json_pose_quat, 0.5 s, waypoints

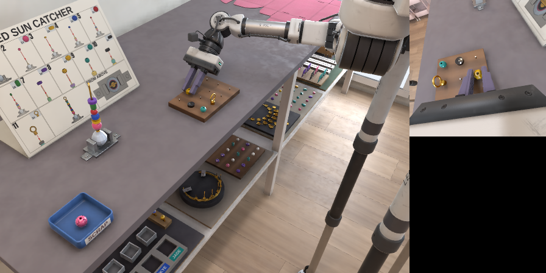R 636 -271 34, 33 67 -67, 89 -45 -1, 18. Camera 448 711 696, 10 -75 -65, -99 -16 3
{"arm": {"position": [0.636, -0.271, 0.034], "rotation": [0.217, -0.779, -0.477, -0.345], "gripper": 0.018}}

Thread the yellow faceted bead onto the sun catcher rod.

{"arm": {"position": [0.654, -0.244, 0.105], "rotation": [0.215, -0.779, -0.478, -0.345], "gripper": 0.000}}
